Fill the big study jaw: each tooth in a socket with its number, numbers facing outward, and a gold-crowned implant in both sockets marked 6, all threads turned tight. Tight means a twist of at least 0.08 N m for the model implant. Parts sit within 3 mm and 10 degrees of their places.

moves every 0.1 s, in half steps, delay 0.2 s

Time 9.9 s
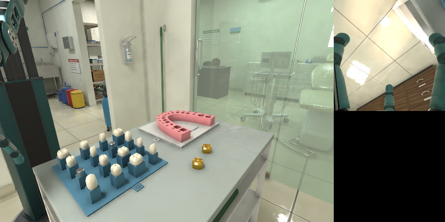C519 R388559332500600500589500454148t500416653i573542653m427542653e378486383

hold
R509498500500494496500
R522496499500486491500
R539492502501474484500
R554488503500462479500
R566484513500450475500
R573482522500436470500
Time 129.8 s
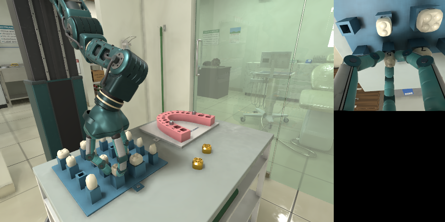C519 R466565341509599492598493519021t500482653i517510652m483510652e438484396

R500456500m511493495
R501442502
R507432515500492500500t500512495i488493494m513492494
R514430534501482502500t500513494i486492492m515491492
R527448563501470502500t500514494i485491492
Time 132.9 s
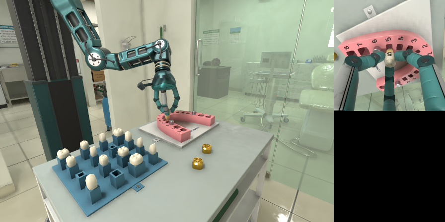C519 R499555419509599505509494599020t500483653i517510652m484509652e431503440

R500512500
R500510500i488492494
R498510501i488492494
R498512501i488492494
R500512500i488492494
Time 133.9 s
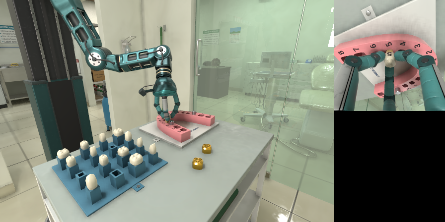C519 R499561419508600506508493599020t500483653i517510652m484509652e431503439

R500510500i488491493
R500508500i488491493
Ri488491493
Rt500510496i490492495m511494495
Ri490492495
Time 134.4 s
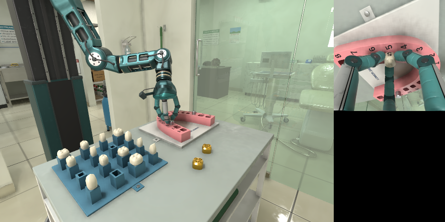C519 R499563419508599506508493599020t500483653i516509652m484509652e431503439

Rt500509496i490493495m510494495
Rt500505498i495496498m505497498
Rt500500499i499500500m501500500
R502498499t500499500i501500500m499500500
Rt500499500i501501500m499501500
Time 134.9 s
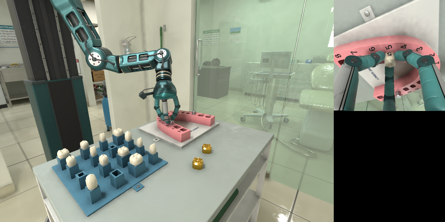C519 R499563419508599506508493599021t500482653i517510652m484509653e431503439

R500498500t500498500i502501500m498501500
R500498500t500497499i503502499m497502499
Rt500497499
Rt500497500i500500499m499501500
Ri499499500
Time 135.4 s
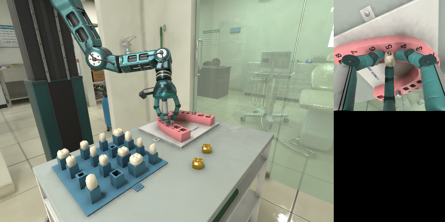C519 R499563419508600506508493599029t500478652i521512652m480511652e431503439

R500490500
R500476500t500497501i500500501m499500500
R499460498t500494500i503502500m497502500
R498444497498498501500t500496500i503502500
R484442477498494501500t500499500
R465452446497490500500t500501500
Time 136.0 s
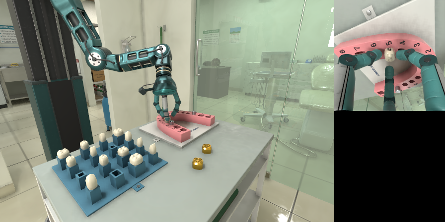C519 R499556418508600506508493599034t500473653i521512652m478512653e431503439

R445470421496486501500
R437488407494482502500
R435498404494480502500
R435500404493480501500
R437500404493480501500
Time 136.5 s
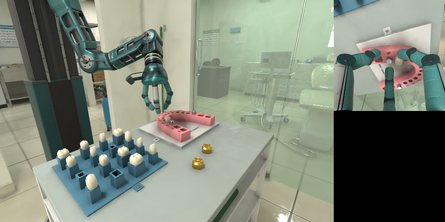C519 R485547397507600503494497600037t500473653i523513652m477513653e421507435

R435500404494480502500
R435500404494480502500
R435500404493480501500
R435502404493480501500
R437506407494480502500
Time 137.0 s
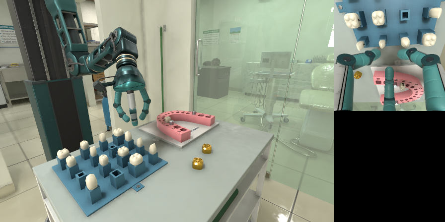C519 R468547371506600499475502597037t500473653i523513652m477513653e412508430

R447520420494484502500
R461538441494488502500
R477550467496492501500
R491550489
R499546498
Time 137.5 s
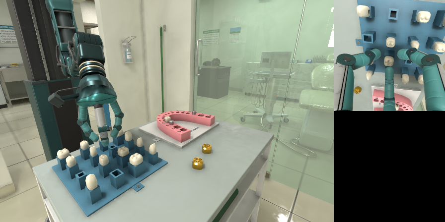C519 R456553353505600496462505592037t500473653i523513652m477513653e409507425

R501538502
R501530502
R500524500500500500500
R500514500
R500506500
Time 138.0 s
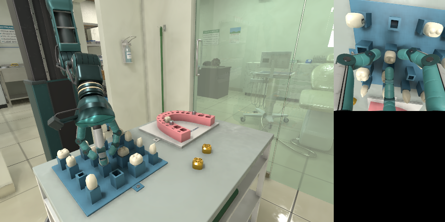C519 R455564352505600496461506592037t500473653i523513652m477513653e409508425

hold
hold
Rt500501500m501500500
Rt500506500i497498501m505497500
hold
Rt500506500i496498500m505497500
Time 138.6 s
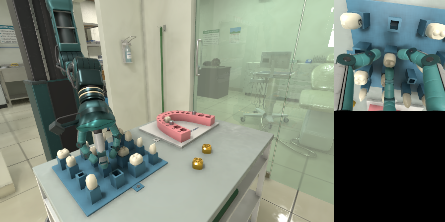C519 R455565352505600496461506592036t500474653i523513652m477513653e409508425

Rt500506500i495497500m505497500
Rt500505500i495497500m505497500
Rt500506500i495497500m505497500
Rt500503499i496498498m504498498
R500500500t500508496i490494494m510494494
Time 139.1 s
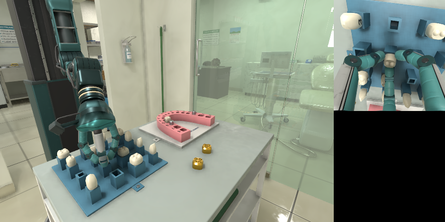C519 R455565352505600496461506592021t500482653i517510653m484509653e409508425

Rt500512493i484491490m516491490
Rt500513493i483490490m517490490
R500490500
R500474500
R500456500
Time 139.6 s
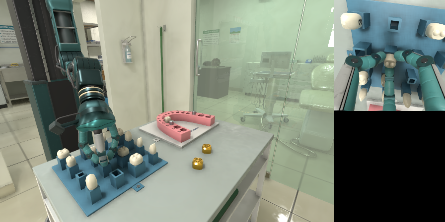C519 R455565352505600496461506592018t500484652i516509652m485508652e409508426

R500440500
R505430506502516499500
R514430517504542499500
R525446529506566498500
R534470534506584498500
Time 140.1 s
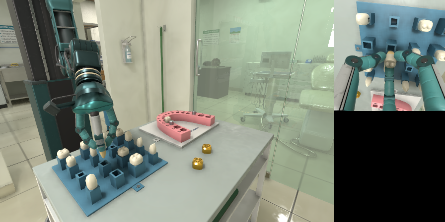C519 R456548354505600496475505597018t500484652i516509652m485508652e411507425

R542488531506596498500
R550496524506598498500
R564498513506598498500
R578500499508598497500
R583500493508590497500
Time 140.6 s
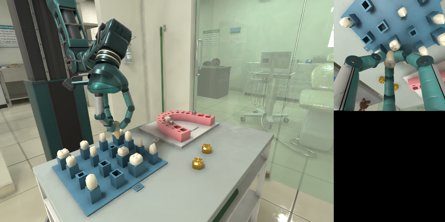C519 R467544361506600497550500587018t500484652i516509652m485508652e426501418

R581498493506578498500
R579498494505572496500
R575498502503578490500
R574498516502588486500
R563500529503594485500
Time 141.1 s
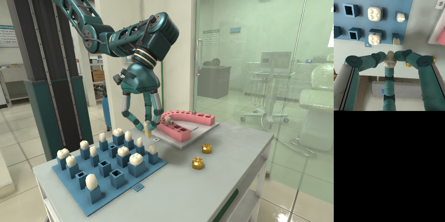C519 R491544360508600496598493518018t500484652i516509652m485508652e450479404

R551500539506596485500
R540502545510596487500
R536502548513596490500
R529502553516596495500
R523502558519594498500
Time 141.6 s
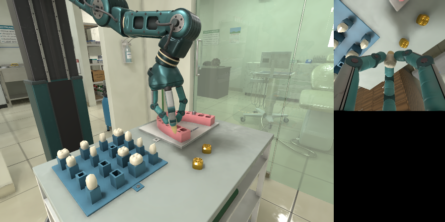C519 R504544369514599492580484442018t500484652i516509652m485508652e458467400

R509502564518590501500
R494504571517584502500
R478504576515578503500
R465504578511574501500
R456502580508574501500
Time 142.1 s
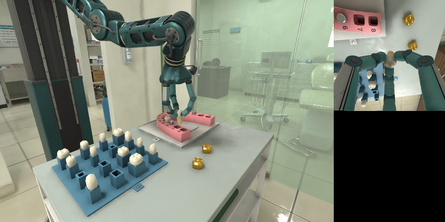C519 R507544386507600497509496400018t500484652i516509652m485508652e448484409

R452502584508580501500
R450504588509590498500
R462504581507596499500
R480504569507598499500
R498506555507592499500
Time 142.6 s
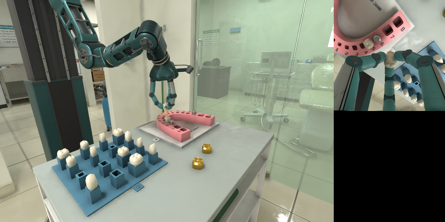C519 R496544409505600501437504422018t500484652i516509652m485508652e424504428

R507510548506586501500
R510516538506572501500
R508524532504558499500
R503528520502540499500
R503530510500520500500
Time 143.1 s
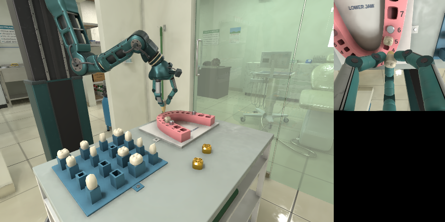C519 R496547422505600502401506489018t500484652i516509652m485508652e414508438

R501528504500508500500
R500522500
R499514498
hold
R500500500
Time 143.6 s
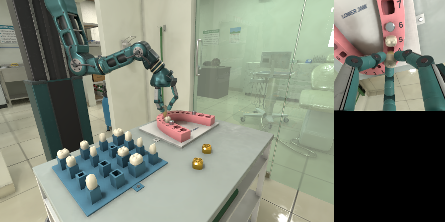C519 R497554424506600502400506504018t500484652i516509652m485508652e412509439

hold
hold
R503502500501496502500
R503506500503494500500
R502508499503494500500
R500510500
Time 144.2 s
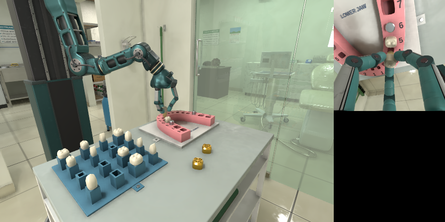C519 R497555424505600503400505502018t500484652i516509652m485508652e413509439

R500510500
R498512501
R498512501
R500512500
R500512500i483491491m517492490
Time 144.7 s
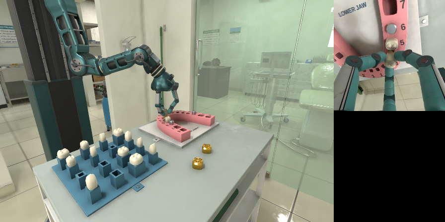C519 R497558424505600504400505500018t500484652i516509652m485508652e413509439

R500512500i483491491m517492490
R500510500i483491491m517492490
R500510500i483491491m517492491
R500512500i483491491m517492491
R500512500i483491491m517492491
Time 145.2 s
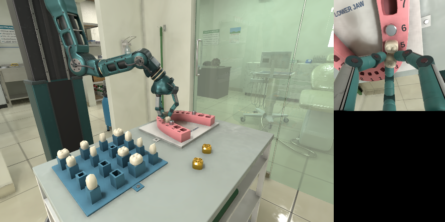C519 R497561424505600504400505500018t500484652i516509652m486508652e413509439

R500510500i483491491m517492491
R500508500i483491491m517492490
Ri483491491m517492490
Ri483491491m517492491
Ri483491491m517492491
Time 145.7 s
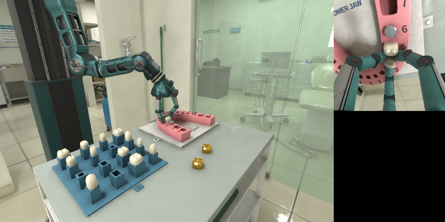C519 R497563424505600504400505500018t500484652i516509652m485508652e412509439

Rt500511494i484492491m516492491
Rt500505497i492496496m508496496
R502498499t500500501i500500501m501500500
Rt500499500i501500500m499500500
R500498500t500499500i501501500m499501500
R500498500t500498499i501501499m499501499
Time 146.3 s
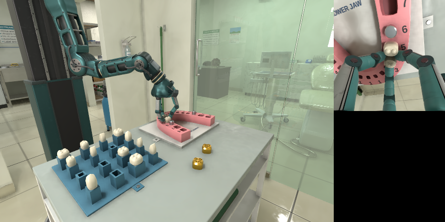C519 R497563424505600504400505500021t500482653i518510653m484509653e413509439

Rt500497499i503501499m498501499
Rt500497500i503502500m497501500
Ri502501500
hold
hold
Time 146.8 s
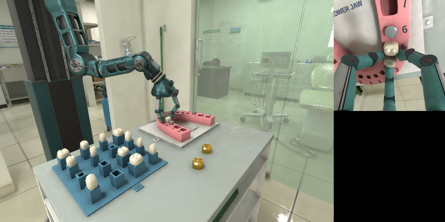C519 R497563424505600504400505500028t500479652i521512652m481511652e413509439

R500486500
R500470500t500497500i502501500m498501500
R499452498498498501500t500495500i503502500m496502500
R498442494498490501500i502501500
R496446475497464500500
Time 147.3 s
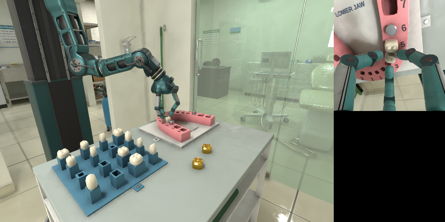C519 R497557424505600503400505500032t500476652i522513652m479512652e413509439

R491458453497436500500
R489474440494416499500
R486490434494408499500
R499496427496408501500
R515498419496408501500
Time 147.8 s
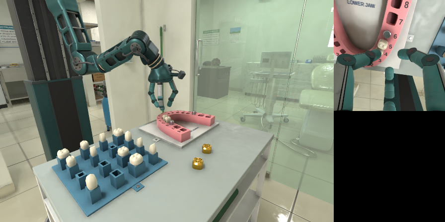C519 R494547410504600502423504436036t500474652i523513652m477513652e420506431

R529500414496412501500
R535500409496416501500
R531500410494422499500
R519500414490424497500
R507500418489422496500
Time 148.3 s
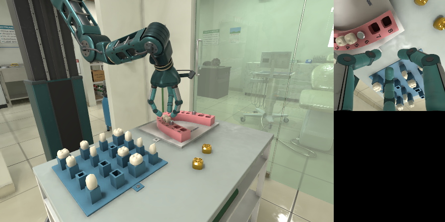C519 R501547389504600500485501401036t500474652i523513652m477513652e443489410

R497498421486416496500
R483498424483412495500
R474500431483410498500
R465502439484408502500
R458502447486408508500
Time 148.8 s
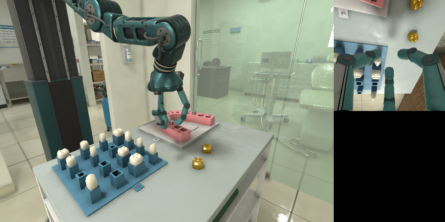C519 R498547365511599492566487426036t500474652i523513652m477513652e454469397

R450502453490408513500
R443502460496408518500
R435504469500408520500
R430504476501408517500
R427504481501408514500
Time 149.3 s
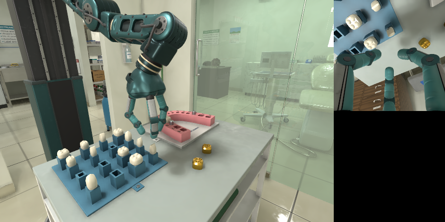C519 R483547354504600497600497504036t500474652i523513652m477513652e450474398

R428502483500408510500
R436502479498406507500
R445502469497406505500
R456502461499406506500
R464504452501406507500
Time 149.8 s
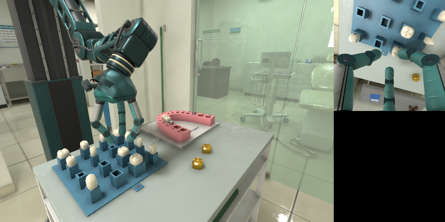C519 R467547348499600497568503573036t500474652i523513652m477513652e433494408

R469506448501408504500
R469508451501410504500
R471516454500416503500
R479530460500430503500
R485542471501448502500
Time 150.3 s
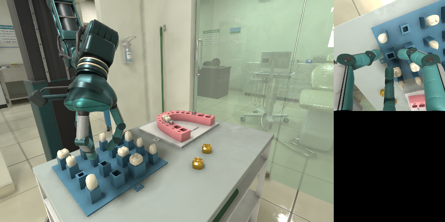C519 R457550333496600496483503599036t500474652i523513652m477513652e421499408

R493548485500472500500
R499546496
R501540502
R501532502
R501526502
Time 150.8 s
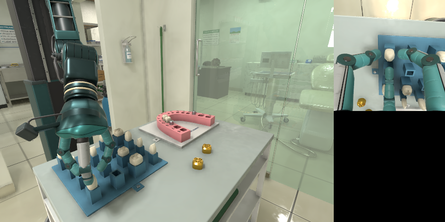C519 R456561330495600496466503594036t500474652i523513652m477513652e419499406

R500518500
R500508500
hold
hold
Rt500503500i497498500m503498500
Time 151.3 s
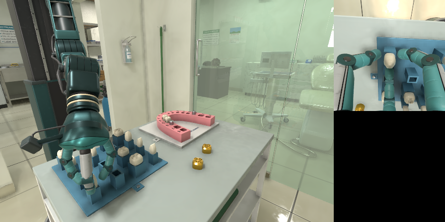C519 R456564330496600495466503594036t500474652i523513652m477513652e419498406

Rt500504500i496498500m504498500
Rt500504500i496498500m504498500
Rt500504500i496498500m504498500
Rt500504500i496498500m504498500
Rt500504500i496498500m504498500
Rt500504500i496498500m504498500
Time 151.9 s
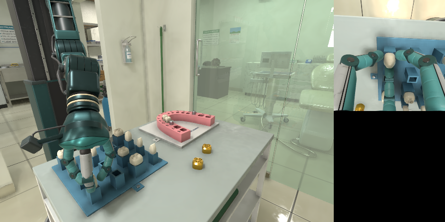C519 R456564330496600495466503594024t500480652i518510652m483510652e419499406

Rt500499500i499500500m504497500
Rt500503499i495497498m504498498
Rt500508496i489494494m510494494
Rt500510495i488493493m511494493
Rt500509496m510494494
R500496500
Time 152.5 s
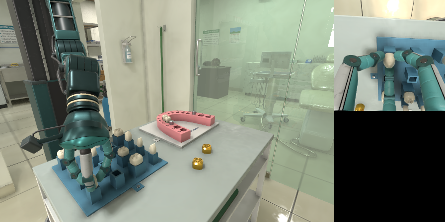C519 R456564330496600495466503594018t500482652i515509652m486508652e419499406

R500482500
R500466500
R500448500
R501434504
R506422518500498500500i489493494
